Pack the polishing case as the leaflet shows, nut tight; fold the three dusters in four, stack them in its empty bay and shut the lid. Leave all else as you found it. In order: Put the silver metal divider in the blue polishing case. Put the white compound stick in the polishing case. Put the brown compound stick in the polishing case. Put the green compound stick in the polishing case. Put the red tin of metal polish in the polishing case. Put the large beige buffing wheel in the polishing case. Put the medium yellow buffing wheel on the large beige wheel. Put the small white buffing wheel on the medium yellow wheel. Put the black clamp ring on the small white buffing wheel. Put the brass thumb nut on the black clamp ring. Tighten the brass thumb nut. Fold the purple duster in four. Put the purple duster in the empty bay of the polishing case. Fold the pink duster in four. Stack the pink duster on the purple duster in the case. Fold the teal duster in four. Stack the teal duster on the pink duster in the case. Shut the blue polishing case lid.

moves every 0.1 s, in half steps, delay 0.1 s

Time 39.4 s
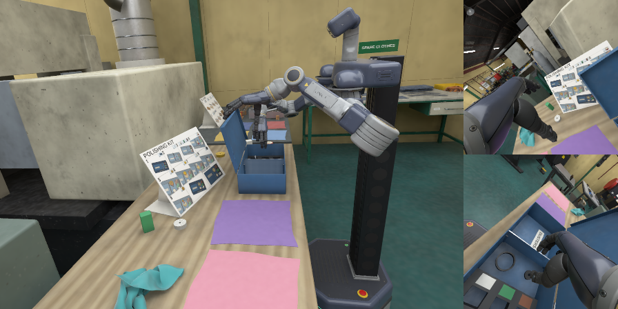C520 R533610584500600502487502401045t515517624i524577625m507577625r490540566l479539559e584583659 L502555488458591507589542484096t515512623i521394624m504394625r487393622l472396602e592557426

R515494577504494498500
R515494577504494500500
R515494577504494500500e539488523
R515494577504496498500e537484522
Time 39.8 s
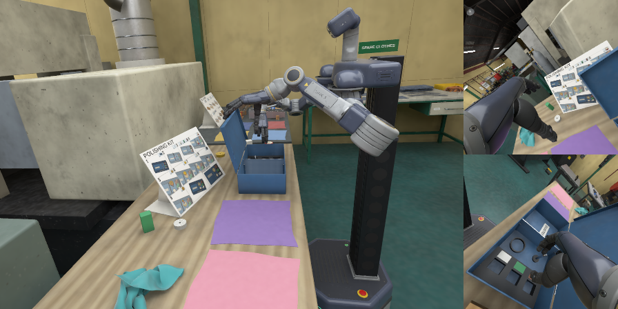C520 R536609601500600505492505400045t515517624i524577625m507577625r490540566l479539559e593582664 L502555488458591507589542484096t515512623i521394624m504394625r487393622l472396602e592556426

R515494577504496498500
R515494577504494498500
R515494577504494500500
R513494577504494500500e527486514
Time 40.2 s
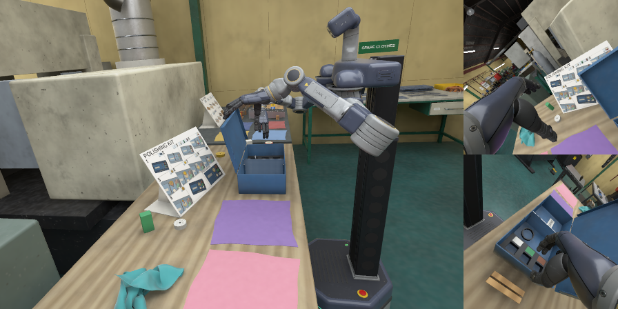C520 R539608618500600507496507400045t515517624i524577625m507577625r490540566l479539559e601580668 L502555488458591507589542484096t515512623i521394624m504394625r487393622l472396602e592556426

R511494575504494498500e521480515
R503496572506492498500e507480510
R490500569506488500500e494478508
R476504565506484500500
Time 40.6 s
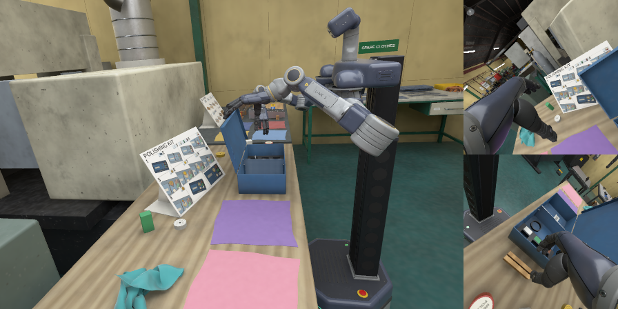C520 R540607634500599510501510401045t515517624i524577625m507577625r490540566l479539559e606577671 L502555488458591507589543484096t515512623i521394624m504394625r487393622l472396602e592556426

R462508558506482500500
R454508555508480503500
R450508555508478503500
R448510555508478503500
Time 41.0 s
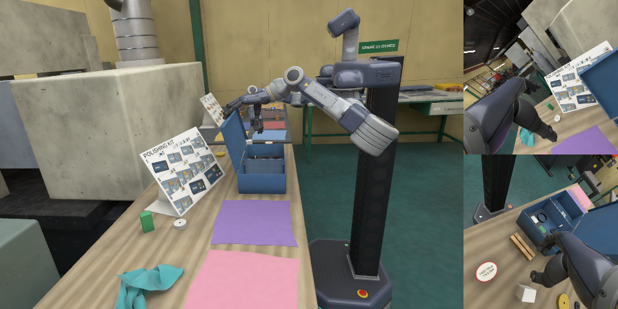C520 R531609648497599514516515402045t515517624i524577625m507577625r490540566l479539559e599571671 L502555488458591507589542484096t515512623i521394624m504394625r487393622l472396602e592556426

R448510555508478501500e441464484
R455514549508482501500e445466482
R463520540506484502500
R476528527504488502500
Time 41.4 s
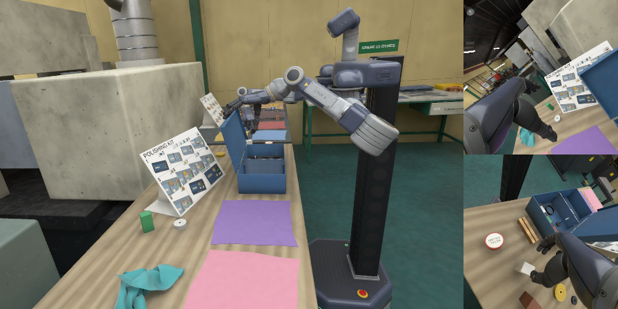C520 R520612659495598518530519406045t515517624i524577625m507577625r490540566l479539559e586564668 L502555488458591507589542484096t515512623i521394624m504394625r487393622l472396602e592556426

R489536513
R498538504
R502532502
R502522500
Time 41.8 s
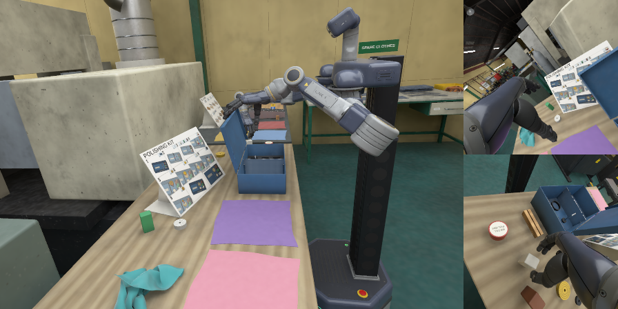C520 R517620662494598519533520408045t515517624i524577625m507577625r490540566l479539559e582566665 L502555488458591507589542484096t515512623i521394624m504394625r487393622l472396602e592556426

hold
hold
hold
hold
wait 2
